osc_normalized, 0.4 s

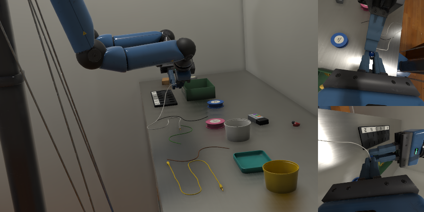R 504 -7 104, 7 74 -67, 8 67 74, 5. L 499 23 91, -4 -67 -74, -100 5 1, 14. Base. Camera 65 -1629 473, 20 94 -26, 97 -23 -10

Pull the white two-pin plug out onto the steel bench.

[-0.006, -0.040, 0.033, 0.000, 0.000, 0.000, 1.00, 0.000, 0.000, 0.000, 0.000, 0.000, 0.000, 1.00, 0.000, 0.000, 0.000]
